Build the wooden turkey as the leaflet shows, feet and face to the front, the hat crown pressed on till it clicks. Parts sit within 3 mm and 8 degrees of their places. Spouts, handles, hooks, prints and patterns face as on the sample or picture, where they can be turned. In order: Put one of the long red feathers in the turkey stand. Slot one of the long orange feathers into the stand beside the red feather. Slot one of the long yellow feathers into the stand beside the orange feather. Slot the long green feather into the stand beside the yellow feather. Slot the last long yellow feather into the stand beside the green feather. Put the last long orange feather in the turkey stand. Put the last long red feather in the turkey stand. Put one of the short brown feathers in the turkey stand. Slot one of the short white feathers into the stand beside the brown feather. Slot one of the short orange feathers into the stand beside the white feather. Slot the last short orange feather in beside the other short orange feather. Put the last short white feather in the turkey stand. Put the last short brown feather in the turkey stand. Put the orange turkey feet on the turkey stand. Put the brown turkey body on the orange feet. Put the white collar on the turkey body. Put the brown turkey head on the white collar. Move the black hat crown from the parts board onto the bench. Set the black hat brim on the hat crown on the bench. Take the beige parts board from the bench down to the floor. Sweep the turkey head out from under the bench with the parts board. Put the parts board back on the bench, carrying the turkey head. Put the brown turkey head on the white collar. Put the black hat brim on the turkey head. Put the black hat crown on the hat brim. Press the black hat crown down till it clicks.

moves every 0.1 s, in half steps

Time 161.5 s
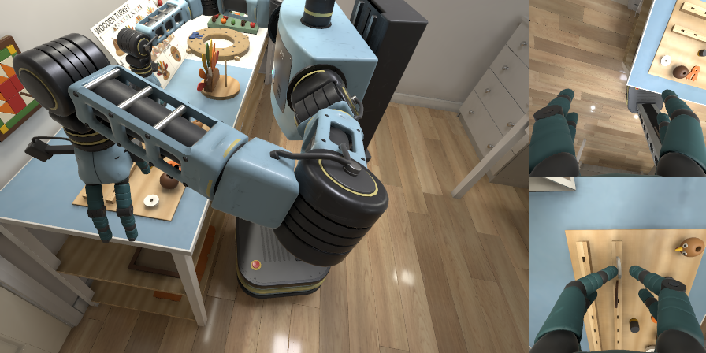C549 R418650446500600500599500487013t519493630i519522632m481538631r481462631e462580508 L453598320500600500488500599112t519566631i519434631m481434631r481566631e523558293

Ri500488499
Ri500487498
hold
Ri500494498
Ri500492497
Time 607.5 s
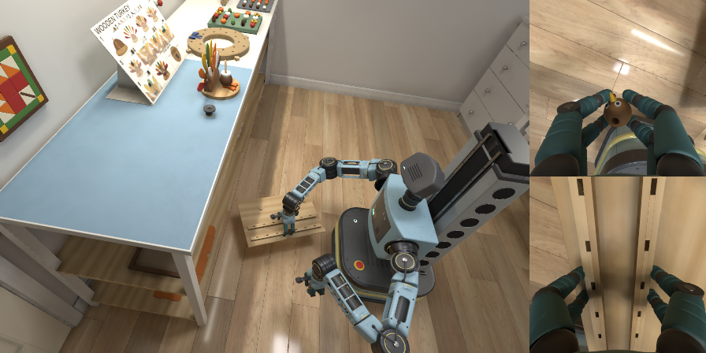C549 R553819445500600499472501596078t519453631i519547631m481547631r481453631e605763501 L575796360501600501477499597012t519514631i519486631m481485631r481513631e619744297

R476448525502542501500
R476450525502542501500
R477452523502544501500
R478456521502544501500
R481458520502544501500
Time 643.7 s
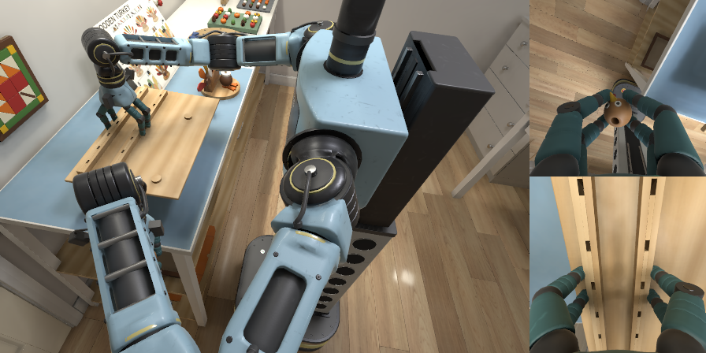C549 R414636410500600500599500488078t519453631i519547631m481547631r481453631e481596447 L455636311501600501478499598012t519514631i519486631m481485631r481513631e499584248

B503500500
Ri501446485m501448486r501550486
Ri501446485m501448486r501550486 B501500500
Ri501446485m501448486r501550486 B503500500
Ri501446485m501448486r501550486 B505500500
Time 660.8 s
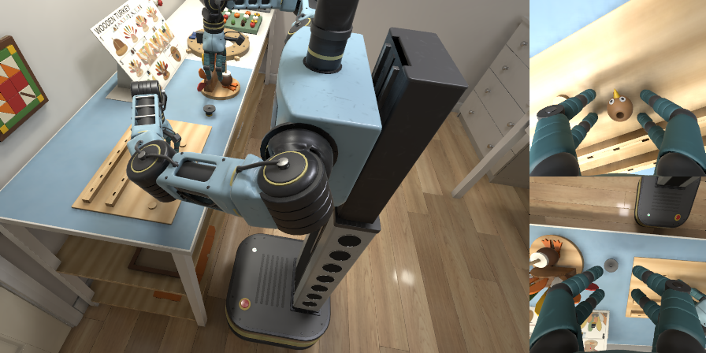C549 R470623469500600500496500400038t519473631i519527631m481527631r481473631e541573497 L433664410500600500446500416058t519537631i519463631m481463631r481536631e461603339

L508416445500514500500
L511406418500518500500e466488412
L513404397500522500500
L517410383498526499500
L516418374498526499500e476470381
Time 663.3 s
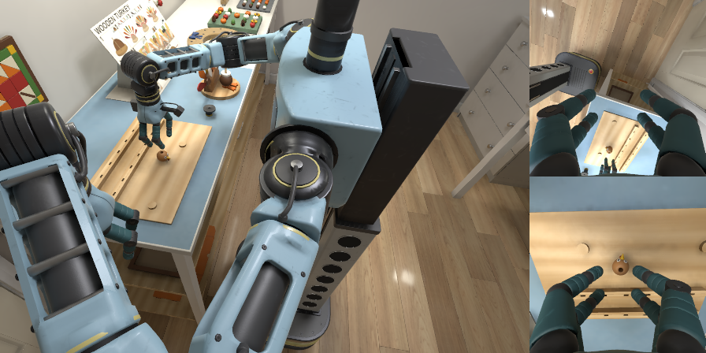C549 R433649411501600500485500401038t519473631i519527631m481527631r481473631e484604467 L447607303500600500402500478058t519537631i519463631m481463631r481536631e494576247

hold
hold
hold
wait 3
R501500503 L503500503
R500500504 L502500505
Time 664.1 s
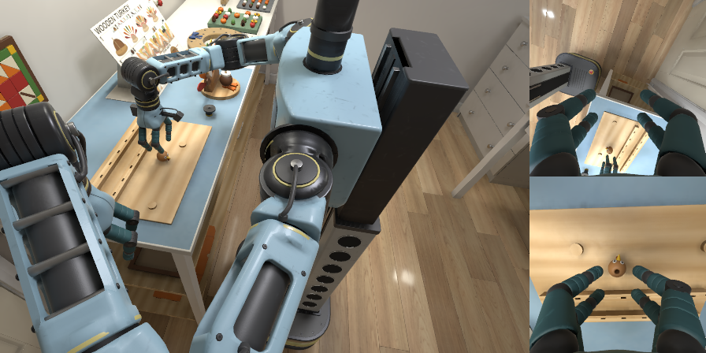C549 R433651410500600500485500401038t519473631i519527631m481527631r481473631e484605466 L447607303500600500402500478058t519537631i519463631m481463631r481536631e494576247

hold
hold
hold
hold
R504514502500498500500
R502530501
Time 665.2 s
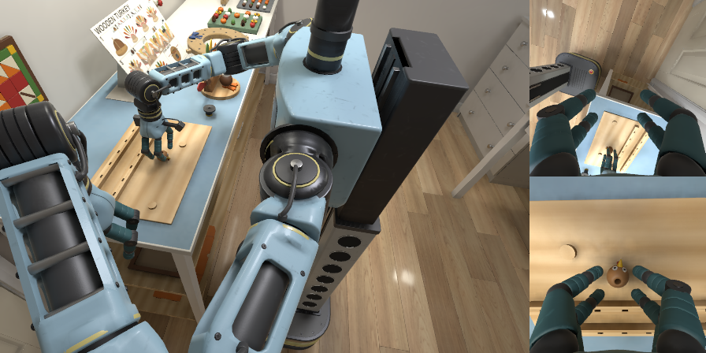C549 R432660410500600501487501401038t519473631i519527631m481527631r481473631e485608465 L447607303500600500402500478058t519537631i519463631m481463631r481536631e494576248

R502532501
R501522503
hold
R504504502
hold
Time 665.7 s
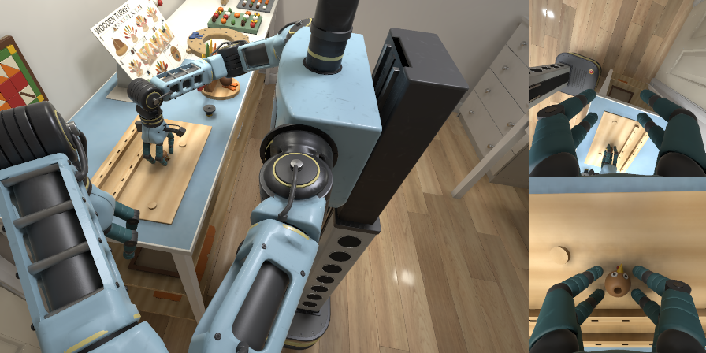C549 R432665410500600501487501401038t519473631i519527631m481527631r481473631e486610465 L447607303500600500402500478058t519537631i519463631m481463631r481536631e494576248

hold
hold
Rt500508500i500492500m500493500r500507500
Rt500511500i500489500m500489500r500511500
Ri500489500m500489500r500511500
Rt500505500
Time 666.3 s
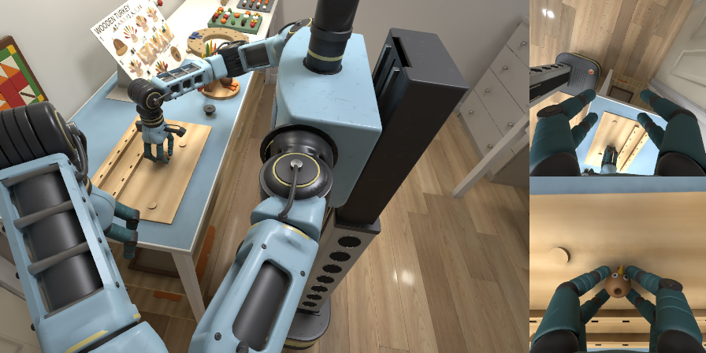C549 R433665410500600501487501401017t519483631i519517631m481517631r481483631e486610465 L447607303500600500402500478058t519537631i519463631m481463631r481536631e494576248

Ri500497500m500497500r500503500
Rm500498500
Rt500502500i500498500m500498500r500502500
Rt500502499i500497499m500497499r500503499
Ri500496499m500496499r500504499
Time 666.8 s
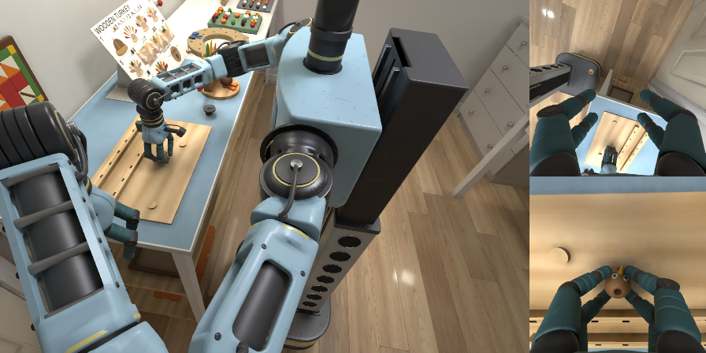C549 R433665410500600501487501401015t519485631i519516631m481516631r481484631e486610465 L447607303500600500402500478058t519537631i519463631m481463631r481536631e494576248

Rt500502498r500504499
Ri500496499m500496499r500504499
Rt500502499
hold
hold
R503482503
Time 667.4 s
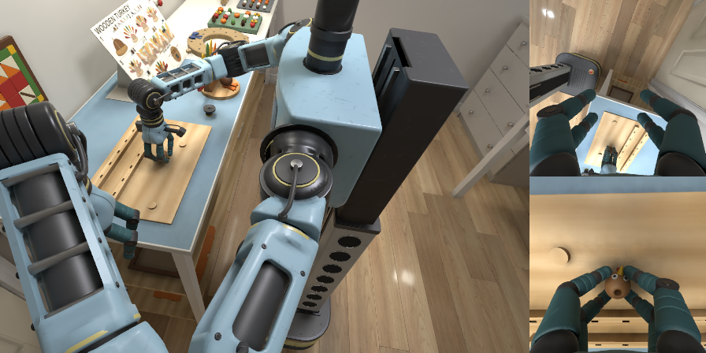C549 R433665410500600501487501401014t519485630i519515631m481515631r481485631e486610465 L447607303500600500402500478058t519537631i519463631m481463631r481536631e494576248

R505464509
R514446534497498501500
R525440565
R536442595497496501500
R544446616500494500500
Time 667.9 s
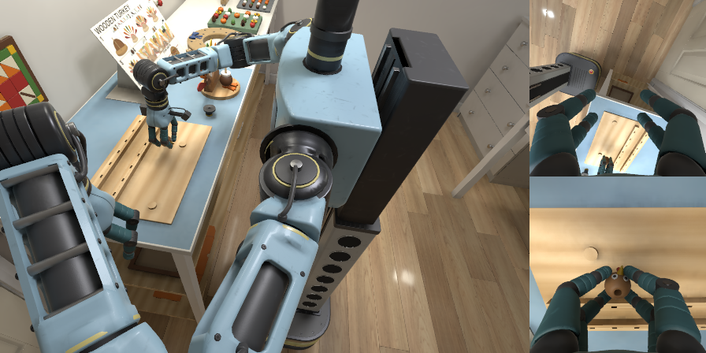C549 R435656418499600500487500401014t519485630i519515631m481515631r481485631e490606472 L447607303500600500402500478058t519537631i519463631m481463631r481536631e494576248

R548452627500494500500
R551454630500494500500
R555458632500494500500
R558458631500494500500
R558458631500494500500
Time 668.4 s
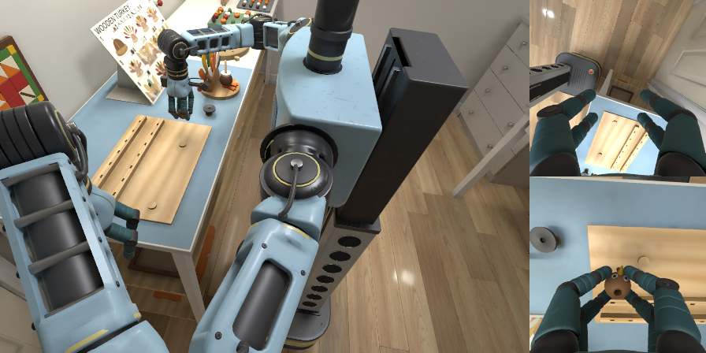C549 R445647442498600499492499400014t519485630i519515631m481515631r481485631e507597489 L447607303500600500402500478058t519537631i519463631m481463631r481536631e494576248

R558458631500494500500
R559458632500494500500
R560458630499494502500
R560458630500494500500
R556458630500494500500
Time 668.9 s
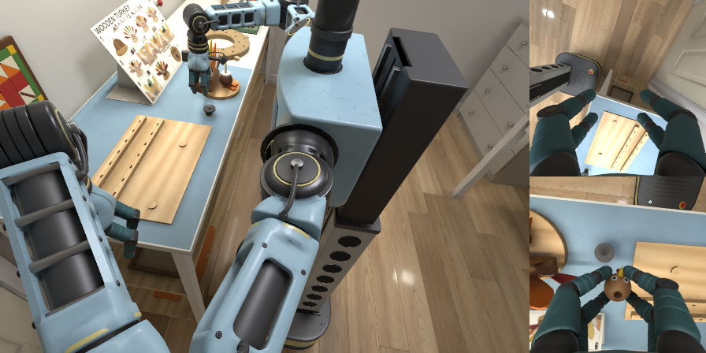C549 R456639468497600498496498400012t519485630i519514631m481514631r481486631e529583497 L447607303500600500402500478058t519537631i519463631m481463631r481536631e494576248

R553458631500494500500
R551460632499494502500
R548462633499494502500
R545464634500494500500
R542466637500494500500e535478493
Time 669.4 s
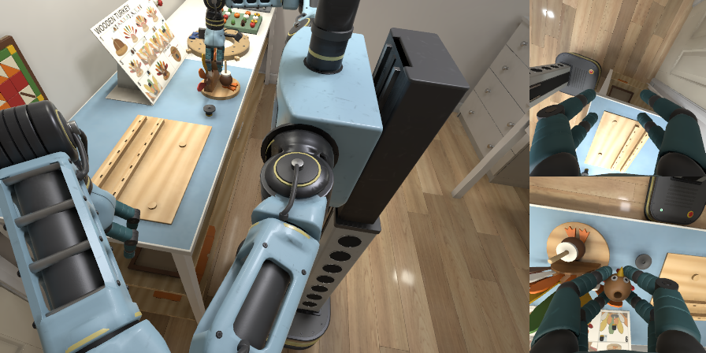C549 R466631497497600497500497400012t519486630i519514631m481514631r481486631e544571496 L447607303500600500402500478058t519537631i519463631m481463631r481536631e494576248

R538470636500494500500e521492496
R534482625
R528498608500496500500
R519518573
R511532540502498501500
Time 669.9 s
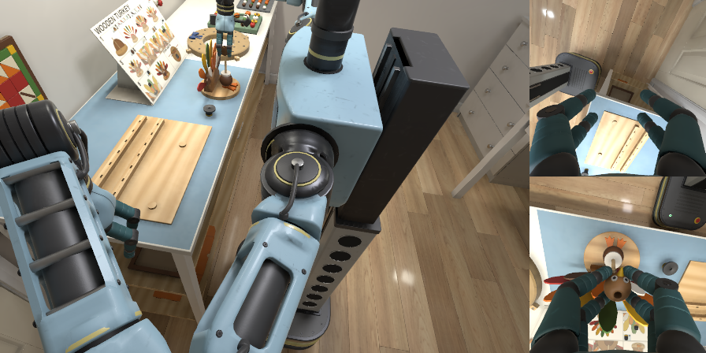C549 R471629517497600495503496400012t519486630i519514631m481514631r481486631e546570496 L447607303500600500402500478058t519537631i519463631m481463631r481536631e494576248

R505530515
hold
hold
hold
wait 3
R502498496
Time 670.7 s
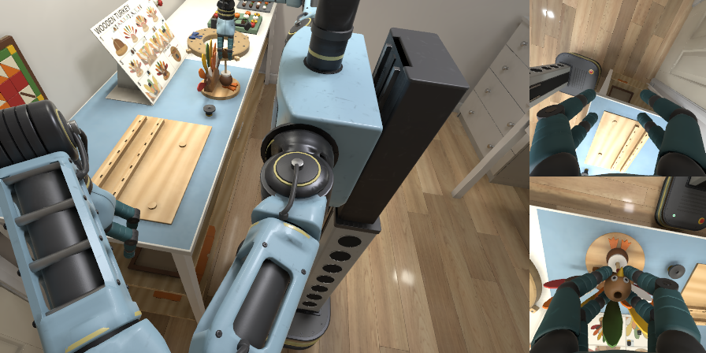C549 R472633520496600496504496400012t519486630i519514631m481514631r481486631e546570496 L447607303500600500402500478058t519537631i519463631m481463631r481536631e494576248

hold
hold
R502498496
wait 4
R503502499503498499500
R502508496505496498500
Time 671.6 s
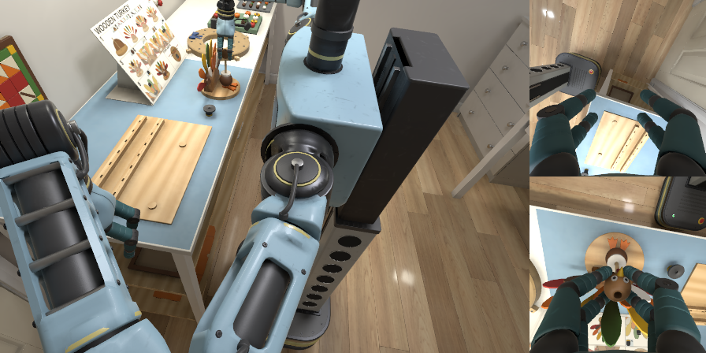C549 R472633519496600497504497400012t519486630i519514631m481514631r481486631e546570496 L447607303500600500402500478058t519537631i519463631m481463631r481536631e494576248

R502512496505494498500
R502512496
R502512496503498499500
R503510499
R503510499
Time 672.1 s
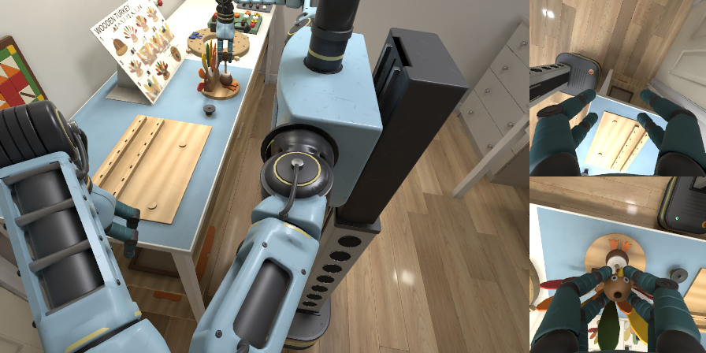C549 R472635519498600499506499400012t519486630i519514631m481514631r481486631e546571496 L447607303500600500402500478058t519537631i519463631m481463631r481536631e494576248

R503510499
R503510499
hold
hold
hold
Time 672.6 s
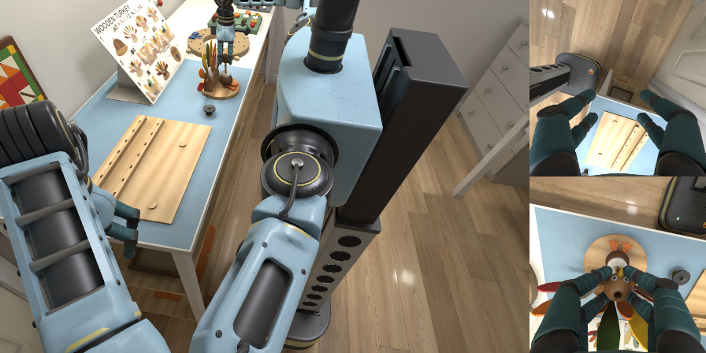C549 R472637519498600499506499400012t519486630i519514631m481514631r481486631e545571496 L447607303500600500402500478058t519537631i519463631m481463631r481536631e494576248

hold
R501516498
R501532498
R501548498
R501552498
R501544498
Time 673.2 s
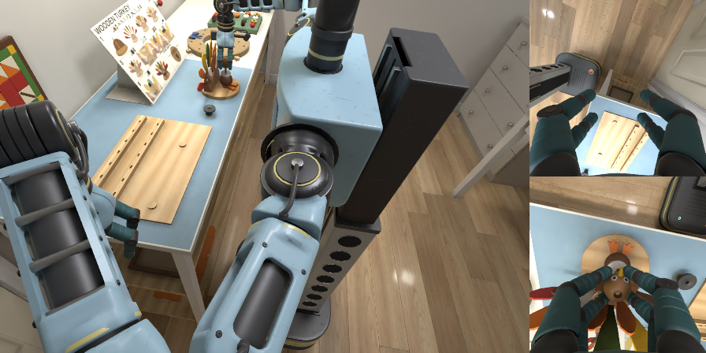C549 R472644519498600499506499400012t519486630i519514631m481514631r481486631e544572496 L447607303500600500402500478058t519537631i519463631m481463631r481536631e494576248

R501534498
hold
hold
hold
hold
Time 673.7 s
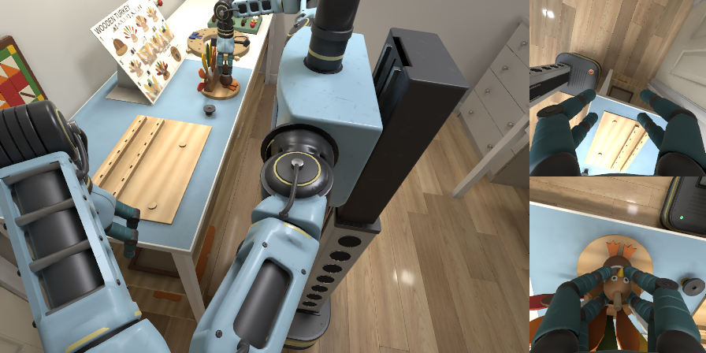C549 R472648519498600499506499400012t519486630i519514631m481514631r481486631e543573497 L447607303500600500402500478058t519537631i519463631m481463631r481536631e494576248

hold
Rt500490500i500509500m500509500r500491500
Rt500481499i500509499m500509499r500490499
Rt500481499i500509499m500509499r500490499
Rt500492500i500512500m500511500r500489500
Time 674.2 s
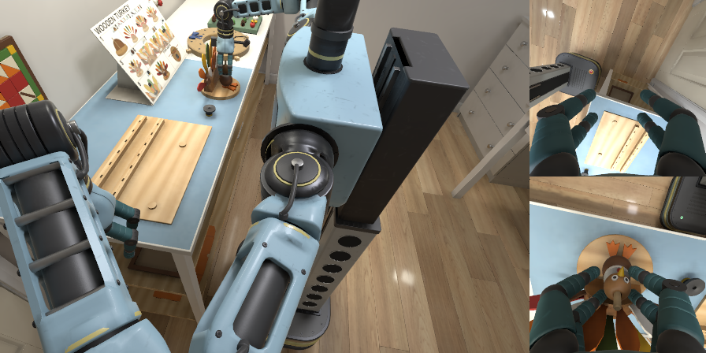C549 R472648519498600499506499400039t519468629i519523630m481522630r481476630e543573497 L447607303500600500402500478058t519537631i519463631m481463631r481536631e494576248

Rt500501502i500508501m500508501r500493501
Rt500504502i500504501m500505501r500497501
Rt500504501
Rt500502500
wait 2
R503478499t500491500i500509500m500509500r500491500
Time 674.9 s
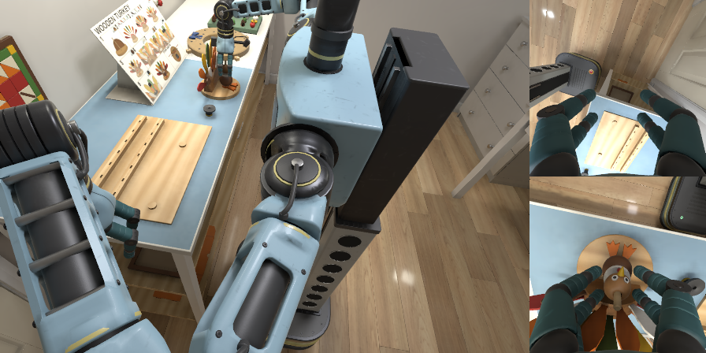C549 R472648519498600499506499400041t519472631i519528631m481529631r481472631e543573497 L447607303500600500402500478058t519537631i519463631m481463631r481536631e494576248

R503454499500498500500
R505428493501488498500r500492500
R510414487500474496500
R516406478501452492500
R520404469503432488500
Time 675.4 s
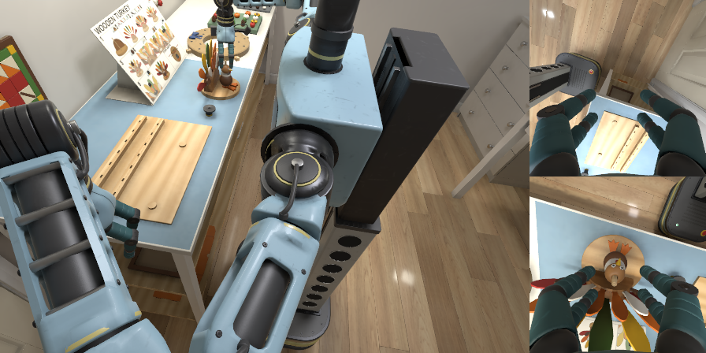C549 R473636517500600499517499402058t519463631i519537631m481537631r481463631e546570496 L447607303500600500402500478058t519537631i519463631m481463631r481536631e494576248

R522416464506418485500
R522432459509412484500
R519456456511410485500
R514480452511410485500
R510506450512410488500e507502499
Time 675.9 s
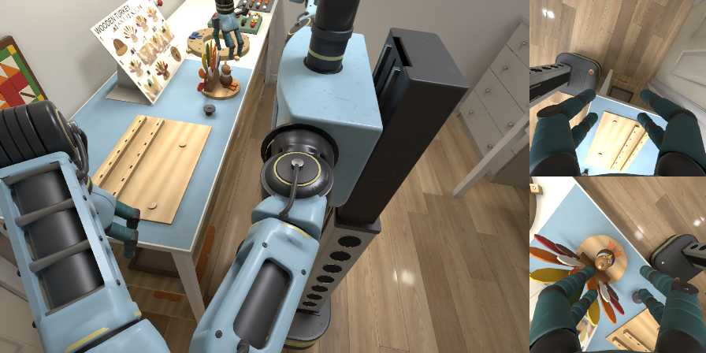C549 R476623510507599508568501427058t519463631i519537631m481537631r481463631e548567495 L447607303500600500402500478058t519537631i519463631m481463631r481536631e494576248

R509526447514410488500e510500498
R506544446515410491500
R504556443516410494500
R504568439515410495500
R502574438516412498500
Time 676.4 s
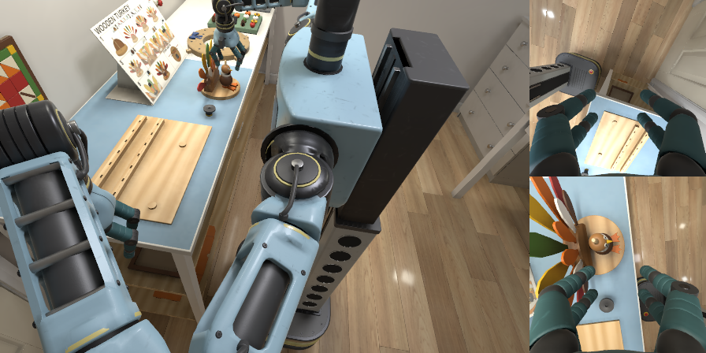C549 R477632500504597523598500480058t519463631i519537631m481537631r481463631e550567495 L447607303500600500402500478058t519537631i519463631m481463631r481536631e493576248

R500576437515412500500
R494574437516410503500
R488570436516410504500
R481562438515410506500
R469552439514410508500
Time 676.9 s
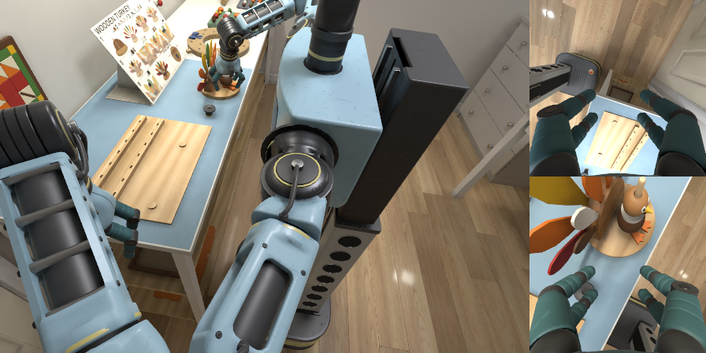C549 R475646488487594531592500539058t519463631i519537631m481537631r481463631e549566495 L447607303500600500402500478058t519537631i519463631m481463631r481536631e493576248

R457538443513410510500
R439522448512410514500
R424508453510412513500
R425504462507424514500
R436504471506440511500
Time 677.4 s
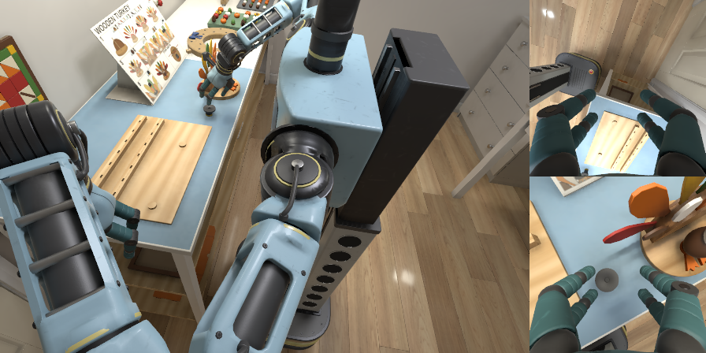C549 R463651478463590524554500584058t519463631i519537631m481537631r481463631e545570496 L447607303500600500402500478058t519537631i519463631m481463631r481536631e494576248

R458504482503462508500
R477502492502480505500
hold
hold
hold
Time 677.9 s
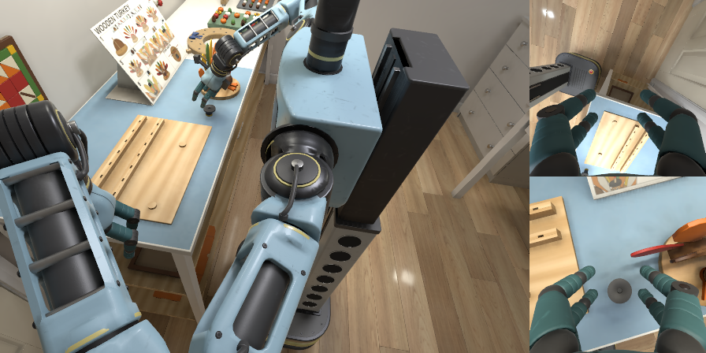C549 R457652476457588518539500592058t519463631i519537631m481537631r481463631e543572497 L447607303500600500402500478058t519537631i519463631m481463631r481536631e494576248

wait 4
R502500501
hold
hold
R506520502
R508538506
R507552505
R506552502
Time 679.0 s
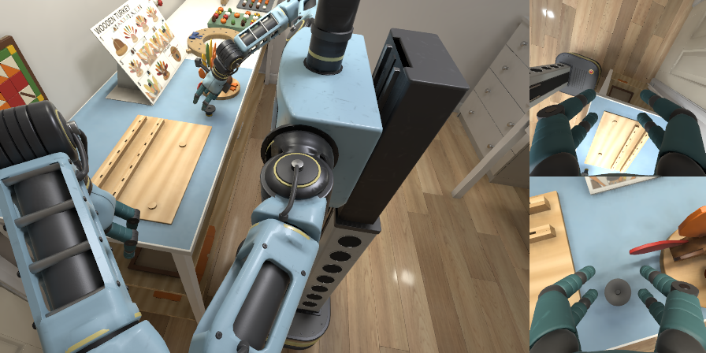C549 R458656476457588518539500592058t519463631i519537631m481537631r481463631e543573497 L447607303500600500402500478058t519537631i519463631m481463631r481536631e494576248

R504538500
hold
R503508499
hold
hold
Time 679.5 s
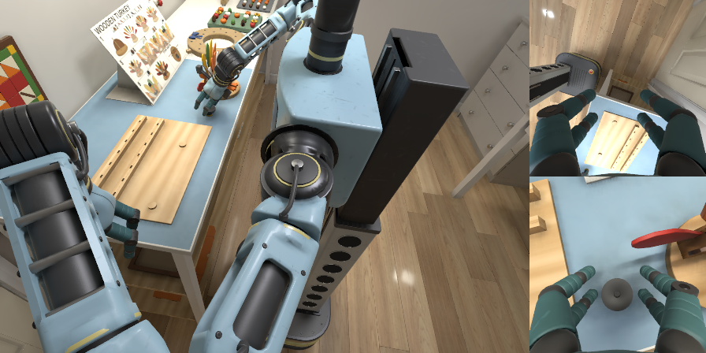C549 R458661476457588518539500592058t519463631i519537631m481537631r481463631e541576497 L447607303500600500402500478058t519537631i519463631m481463631r481536631e494576248

hold
Rm500492500r500507500
Rm500490500r500510500
Rm500491500
hold
Rm500496500r500504500
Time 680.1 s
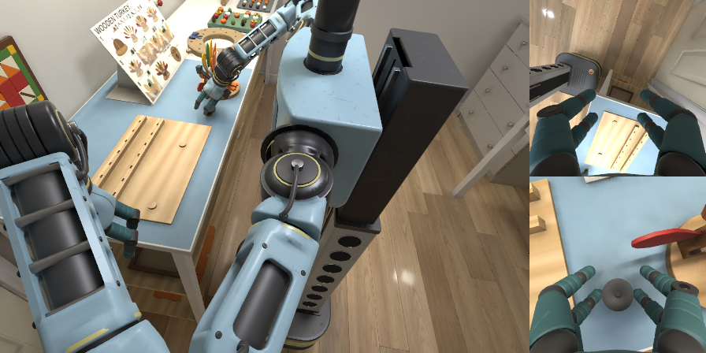C549 R458661476457588518539500592058t519463631i519537631m481530631r481470631e541576497 L447607303500600500402500478058t519537631i519463631m481463631r481536631e494576248

Rm500494499r500507499
Rm500492499r500509499
Rm500490498r500511498
Rm500488498r500512497
Rm500486497r500513496
